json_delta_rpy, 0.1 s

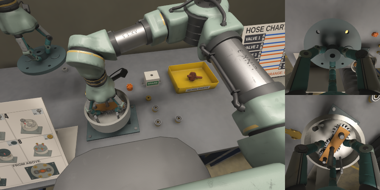R 405 63 136, 8 0 -100, -100 0 -8, 57, tips 0 -31 147, 33 21 146, -33 21 146. L 589 275 260, 0 0 -100, 50 -87 0, 33, tips 0 25 145, 22 -12 146, -21 -12 146. Camera 102 -11 568, 60 -12 -79, -18 -98 0

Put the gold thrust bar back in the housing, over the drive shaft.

{"right": {"index": {"index_x": -4.9, "index_y": -2.2, "index_z": 0.0}, "middle": {"middle_x": 2.1, "middle_y": -1.4, "middle_z": 0.2}}, "left": {"grip": 0.13}}
